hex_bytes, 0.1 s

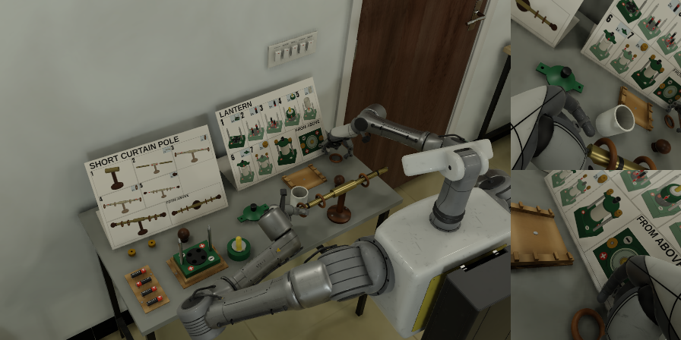R 328 1418 1602, 0 100 0, -95 0 30, 38, tips 13 13 128, 16 89 129, 7 47 80, -11 43 72. L 155 1314 1221, 76 41 50, 64 -52 -56, 30, tips 14 -17 125, 17 -79 123, 7 -48 68, -11 -46 60. Base. Camera 1441, 1 68 73, 100 -1 0

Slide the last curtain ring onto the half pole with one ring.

8027FE82D800800800A058008008008008008008008008008008008007F37FB7D68008008009A67F781F8117FE7EA81880080281F8007FD80C800800800
